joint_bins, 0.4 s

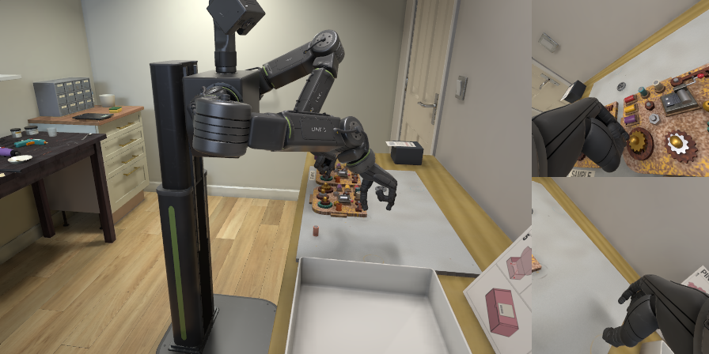R joints 113 75 -121 124 62 -52 50, 483 -277 949, 0 1 -100, 98 18 0, 27, tips 13 12 105, 13 67 105, 6 36 63, -8 34 55, -18 32 50. L joints 121 3 -133 135 68 -75 160, 364 65 893, 0 0 -100, -88 -47 0, 0, tips 18 -37 67, 14 -40 104, 5 -36 63, -8 -34 55, -18 -32 50. Torso joints 692. Base. Camera 348 -1101 1314, -15 93 -35, 99 16 0

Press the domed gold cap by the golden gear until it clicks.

128 128 128 128 128 128 128 87 128 128 128 128 128 128 128 128 128 128 128 128 128 128 128 128 128 128 128 128 128 128 0 128 128 128 128 128 128 128 128 128 128 128 128 128 128 128 128 128 128 128
